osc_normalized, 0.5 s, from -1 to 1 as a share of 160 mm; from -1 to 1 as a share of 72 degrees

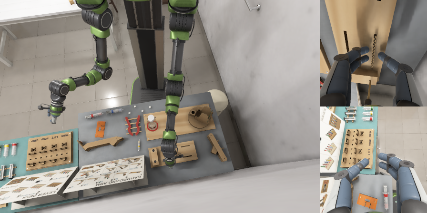R 560 -522 1058, 22 -60 -77, -94 -34 0, 21, tips 0 -20 146, 12 19 147, -12 19 146. L 746 198 842, -7 -2 -100, 97 23 -7, 20, tips 0 19 146, 12 -18 147, -12 -18 147. Base. Camera 864 163 2096, -37 -3 -93, -6 100 -1

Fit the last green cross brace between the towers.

[0.000, 0.000, 0.000, 0.000, 0.000, 0.000, 0.66, 0.000, 0.000, 0.000, 0.000, 0.000, 0.000, 0.000, 0.000, 0.000, -0.001, -0.002, -0.005, 0.000, 0.000, 0.000, 0.80, 0.000, -0.037, 0.000, 0.000, 0.033, 0.000, 0.000, 0.032, 0.000, 0.000, 0.000, 0.000]
